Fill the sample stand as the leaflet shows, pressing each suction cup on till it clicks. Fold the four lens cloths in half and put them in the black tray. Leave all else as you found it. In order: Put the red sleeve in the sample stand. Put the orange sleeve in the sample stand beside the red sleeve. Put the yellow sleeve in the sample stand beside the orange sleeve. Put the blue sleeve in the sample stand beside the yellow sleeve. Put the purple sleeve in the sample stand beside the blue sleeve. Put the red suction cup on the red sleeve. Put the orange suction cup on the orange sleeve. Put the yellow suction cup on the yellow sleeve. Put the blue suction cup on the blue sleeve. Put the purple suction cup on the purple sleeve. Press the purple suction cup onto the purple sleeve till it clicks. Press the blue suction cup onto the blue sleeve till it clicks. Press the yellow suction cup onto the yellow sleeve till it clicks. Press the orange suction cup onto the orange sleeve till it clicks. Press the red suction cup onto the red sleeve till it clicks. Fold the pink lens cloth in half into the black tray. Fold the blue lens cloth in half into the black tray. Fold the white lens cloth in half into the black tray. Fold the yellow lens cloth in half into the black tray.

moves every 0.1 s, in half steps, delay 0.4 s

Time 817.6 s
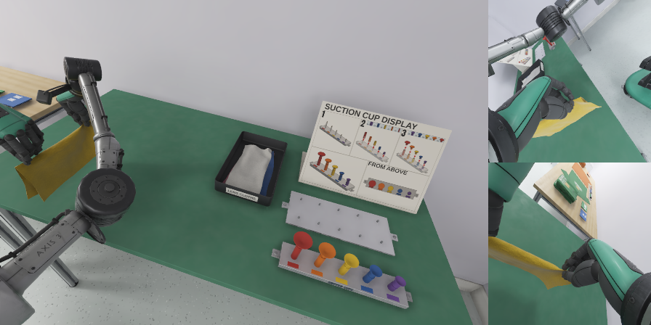C542 R389609408505599514410498544000t514534625i522547625m504548625r488547621l472549609e444594325 L374609362501600500405501530000t517447620i521433624m504456624r487446622l472444609e286579327

B521439500
B523435499
B524432499
B524431499
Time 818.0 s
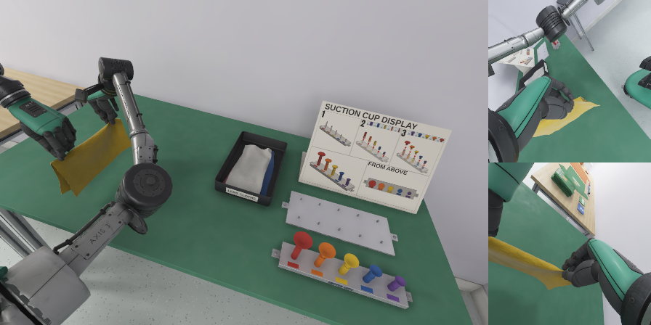C542 R407609415504599514410498544000t514534625i522547625m504548625r488547621l472549609e461594331 L392609369500600499405500530000t517447620i521433624m504456624r487446622l472444609e304579334

B524430499
B524431500
B523433500
B522437499
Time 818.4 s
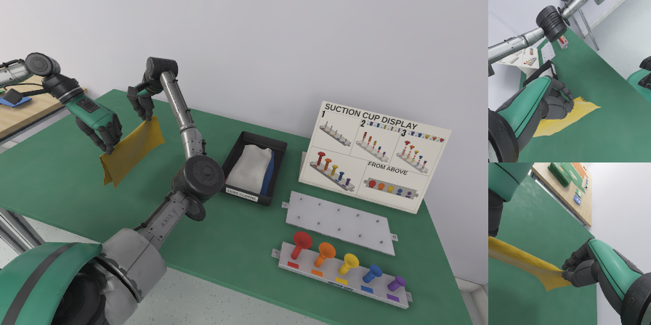C542 R434609425504599514410498544000t514534625i522547625m504548625r488547621l472549609e487594341 L419609378500600499405500531000t517447620i521433624m504456624r487446622l472444609e330579343

B521441499
B519447500
B517453500
B514461499
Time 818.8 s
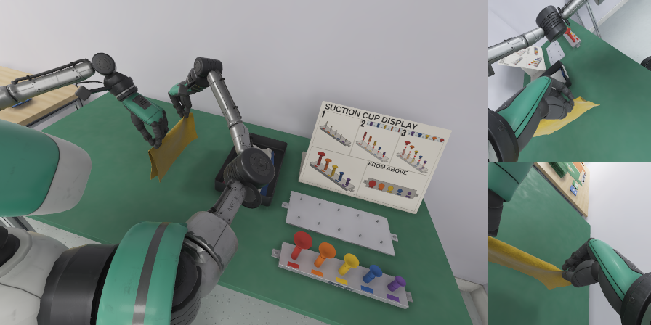C542 R462609435504599514410497544000t514534625i522547625m504548625r488547621l472549609e516594351 L447609389500600499405500531000t517447620i521433624m504456624r487446622l472444609e358579354

B511468499
B508477500
B505485500
hold
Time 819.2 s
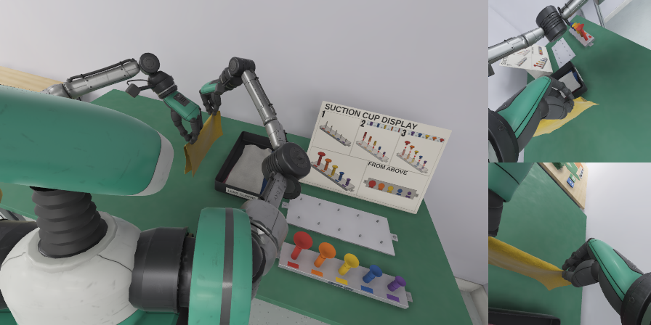C542 R485609443504599514410497544000t514534625i522547625m504548625r488547621l472549609e538594359 L470609397500600499405500531000t517447620i521433624m504456624r487446622l472444609e381579362

hold
hold
hold
hold
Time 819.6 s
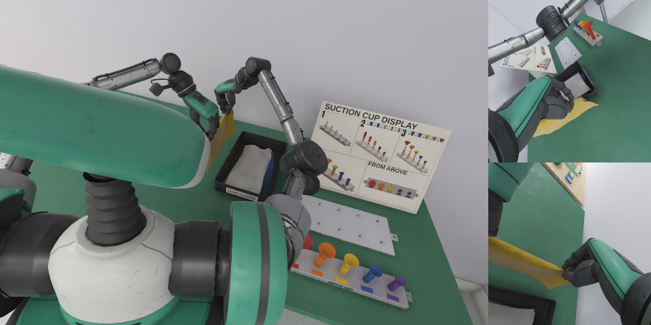C542 R496609447504599514410497544000t514534625i522547625m504548625r488547621l472549609e549594363 L481609401500600499405500531000t517447620i521433624m504456624r487446622l472444609e391579366

hold
hold
hold
hold
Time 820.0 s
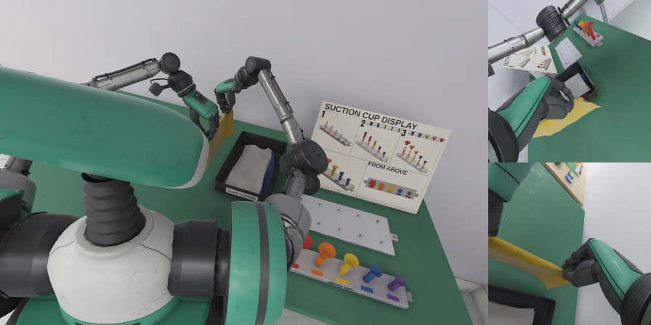C542 R495609447504599514410498544000t514534625i522547625m504548625r488547621l472549609e549594363 L480609400500600499405500531000t517447620i521433624m504456624r487446622l472444609e391579366

hold
hold
hold
hold
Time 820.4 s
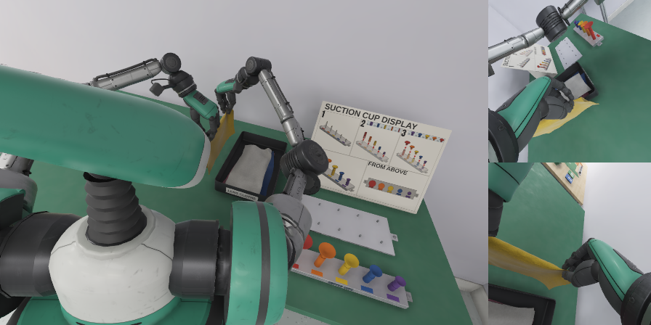C542 R496609447504599514410498544000t514534625i522547625m504548625r488547621l472549609e549594363 L480609401500600499405500531000t517447620i521433624m504456624r487446622l472444609e391579366

hold
hold
hold
hold
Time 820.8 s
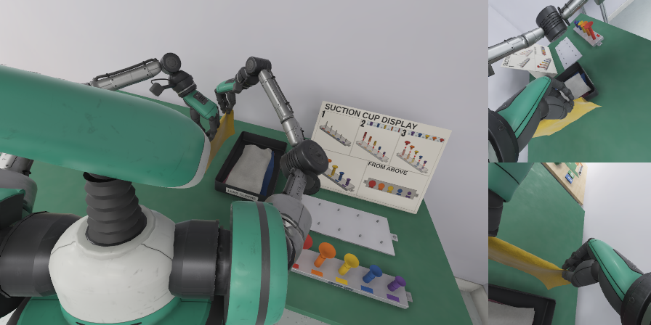C542 R496609447504599514410498544000t514534625i522547625m504548625r488547621l472549609e549594363 L480609401500600499405500531000t517447620i521433624m504456624r487446622l472444609e391579366

hold
hold
hold
hold
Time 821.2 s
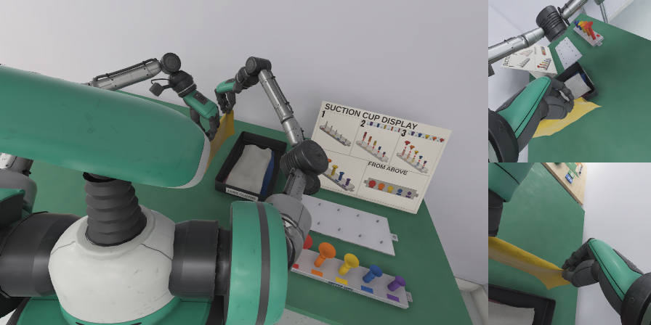C542 R496609447504599514410498544000t514534625i522547625m504548625r488547621l472549609e549594363 L480609401500600499405500531000t517447620i521433624m504456624r487446622l472444609e391579366

hold
hold
hold
hold
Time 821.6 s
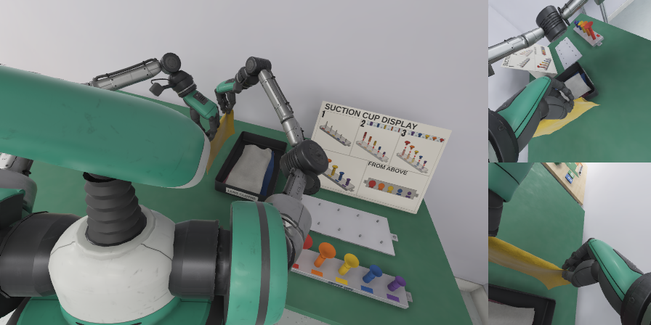C542 R496609447504599514410498544000t514534625i522547625m504548625r488547621l472549609e549594363 L480609401500600499405500531000t517447620i521433624m504456624r487446622l472444609e391579366

hold
hold
hold
hold
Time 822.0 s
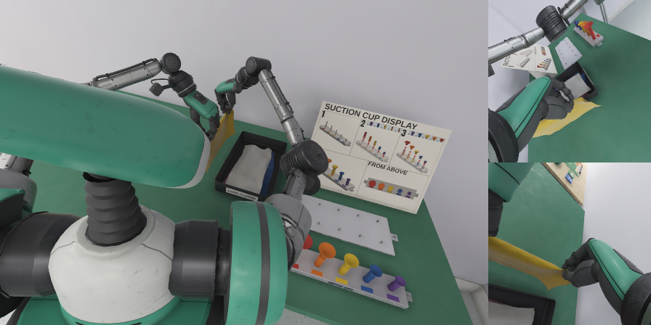C542 R496609447504599514410498544000t514534625i522547625m504548625r488547621l472549609e549594363 L480609401500600499405500531000t517447620i521433624m504456624r487446622l472444609e391579366

hold
hold
hold
hold
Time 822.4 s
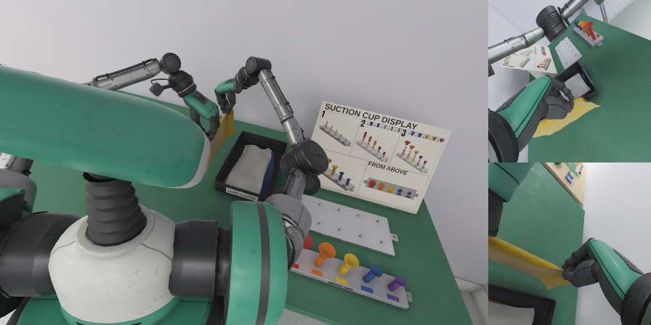C542 R496609447504599514410498544000t514534625i522547625m504548625r488547621l472549609e549594363 L480609401500600499405500531000t517447620i521433624m504456624r487446622l472444609e391579366

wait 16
R506502498 L506502498
R512508498 L512508498
R522514496 L522516496
R530520494 L532520495
R537522491 L538522493502498499500
R539522490 L539522490
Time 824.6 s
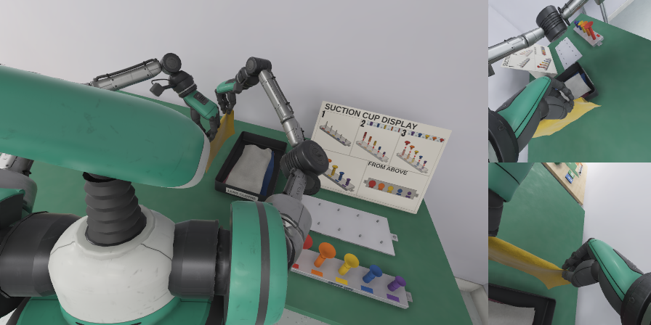C542 R496610447504599514410498545000t514534625i522547625m504548625r488547621l472549609e549594363 L481609400500600499405500531000t517447620i521433624m504456624r487446622l472444609e392579366

R541516490 L538518489
R538512489 L538514489
R540508488 L540510488e529496503
R540506488 L540508488
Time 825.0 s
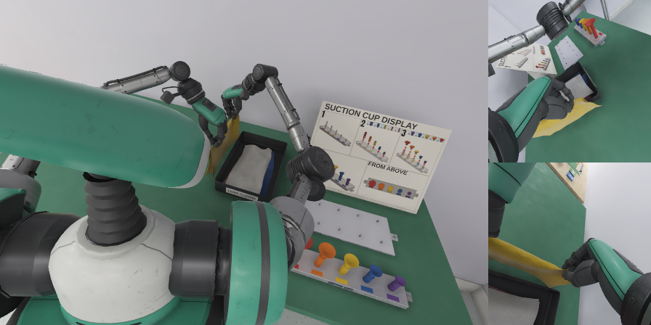C542 R503614446504599514410498545000t514534625i522547625m504548625r488547621l472549609e553597360 L488614399500600500405500530000t517447620i521433624m504456624r487446622l472444609e395581367

R540506486 L540506488
R538506487 L538506489
R536508487 L538506487
R535508490 L536506487
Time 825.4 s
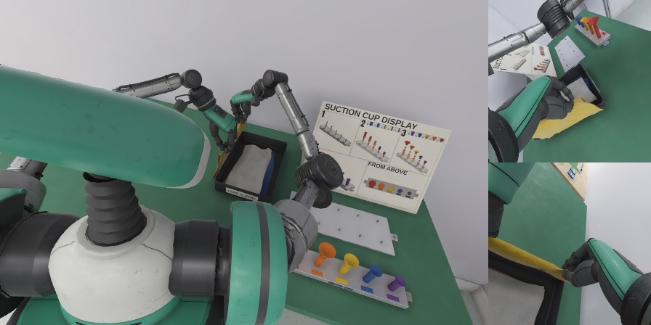C542 R511617443504599514410497545000t514534625i522547625m504548625r488547621l472549609e559599357 L496617397500600500405500530000t517447620i521433624m504456624r487446622l472444609e401582368

R535508490 L534508488
R534508488 L534510488
R532510489e521498480 L533510491
R530512489 L530512489
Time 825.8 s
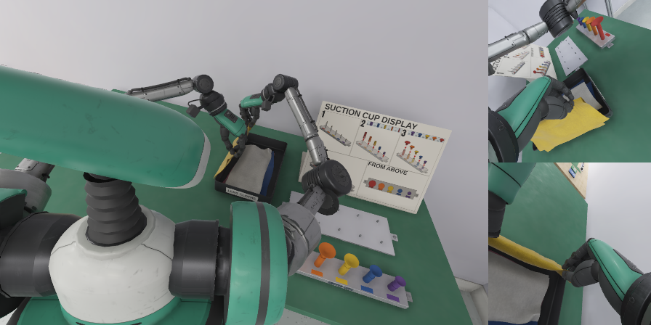C542 R519618441504599514411497545000t514534625i522547625m504548625r488547621l472549609e564601353 L504618395500600500405500530000t517447620i521433624m504456624r487446622l472444609e407582368

R528512490 L528512490
R526514491 L528514490e525498498
R527514493 L527516493
R525516491 L525516493
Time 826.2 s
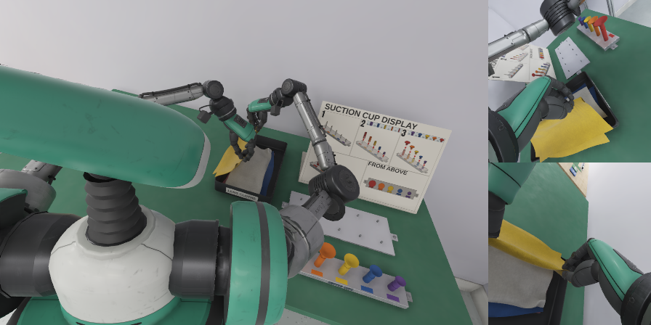C542 R526620439504599514410497544000t514534625i522547625m504548625r488547621l472549609e568602349 L511620392500600500405500530000t517447620i521433624m504456624r487446622l472444609e413583368

R523520492 L523518492
R521520493 L521520493
R521522493 L521522493
R519520493 L519522493
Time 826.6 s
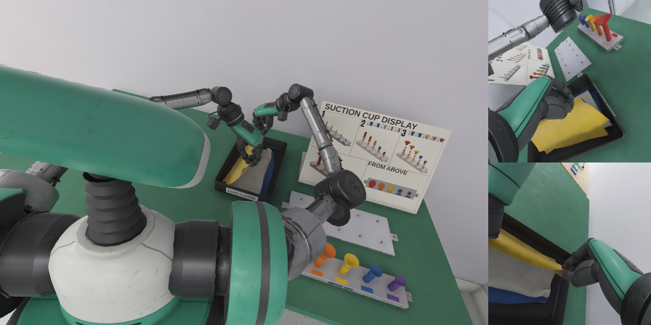C542 R531623437504599514410497545000t514534625i522547625m504548625r488547621l472549609e571602346 L517623391500600500405500530000t517447620i521433624m504456624r487446622l472444609e418583367

R519520493 L519520493
R517518494 L517518494
R515516495 L515518495
R513518495 L513518495
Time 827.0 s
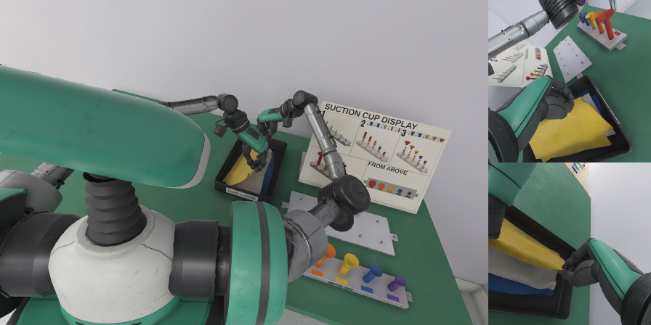C542 R536628435504599514410497545000t514534625i522547625m504548625r488547621l472549609e573604343 L521628389500600500405500530000t517447620i521433624m504456624r487446622l472444609e422585367

R511518496 L513518495
R511516496 L511516496
R509512497 L509512497
R506506498 L506508498
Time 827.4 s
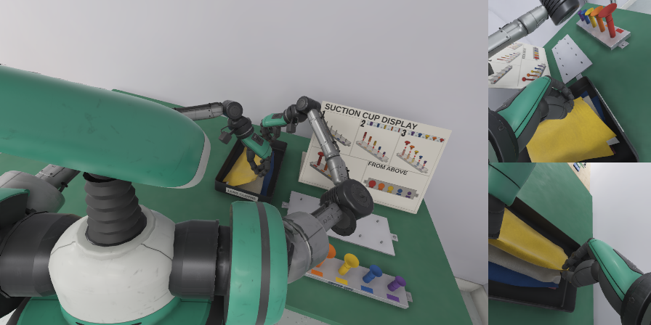C542 R539632434504599514410497544000t514534625i522547625m504548625r488547621l472549609e574605341 L525632388500600500405500530000t517447620i521433624m504456624r487446622l472444609e425587366

R502502499
hold
hold
hold
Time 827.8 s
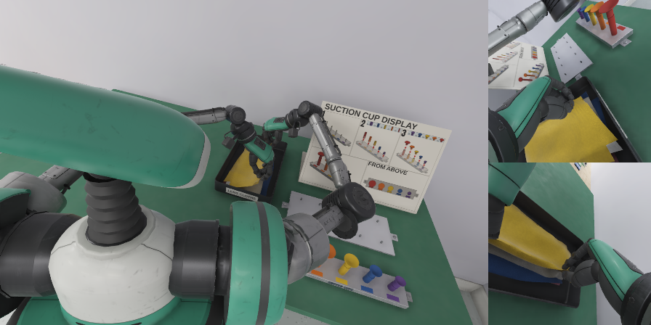C542 R541635433504599514410497544000t514534625i522547625m504548625r488547621l472549609e575606339 L527635387500600500405500530000t517447620i521433624m504456624r487446622l472444609e427589366

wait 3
R500500500 L500500500
R502502499 L502502499
R502506499502498499500 L502506499501500502500
R504508499 L502508499
R504510499 L502510499
R504510499 L504510499
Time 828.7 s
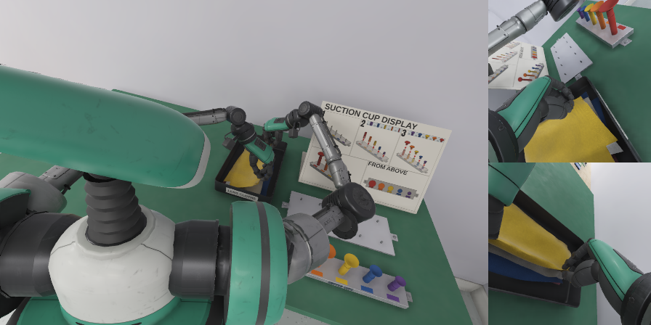C542 R542635434504599514410498544000t514534625i522547625m504548625r488547621l472549609e575606339 L527635387501600500405501530000t517447620i521433624m504456624r487446622l472444609e427589366

hold
R500502500 L502502499
hold
R499500498499500498500 L499500498
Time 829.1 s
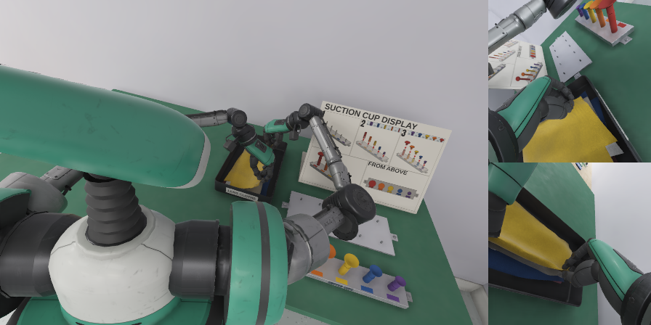C542 R542637433504599515410497544000t514534625i522547625m504548625r488547621l472549609e576607338 L527637387500600500405500530000t517447620i521433624m504456624r487446622l472444609e428590366

hold
hold
R500500500 L500500500
hold
Ri499496498
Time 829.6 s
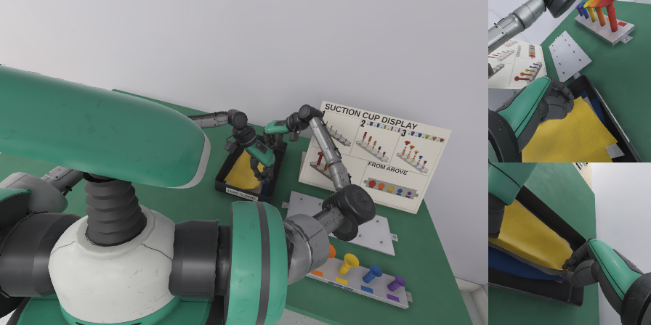C542 R542638433505599515410498544000t514534625i522547625m504548625r488547621l472549609e576607338 L528638387500600500405500530000t517447620i521433624m504456624r487446622l472444609e429591365

Rt501506498i499501500m500503500r499505501l499505501 Lt499502500m500496500r500497500l500497500
Rt501498499i500512501m500512500r499515502l499512501 Lt498516503i500501500m499486501r500491500l500492501
Rt501492500i500517502m500518501r499518500l500515501 Lt498525504i500499501m499478502r500488500l500491500
Ri500517501m500515500r501512499l501515500 Lt498524504m500482502l500490500
Rt500494500i500510500r501508499 Lm500490501r500494500l500493500
Rl501505499 Lt500505500
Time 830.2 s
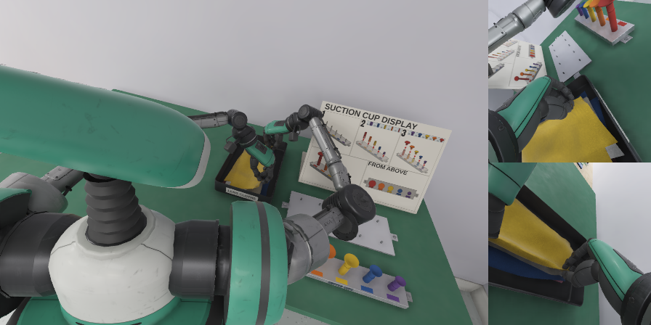C542 R543638433505599514410498544000t515535625i521549625m504550625r487550622l472552609e576607338 L528638387500600500405500530000t517448620i521434624m504454623r487444622l472442609e429591365

Lm500498500
hold
hold
hold
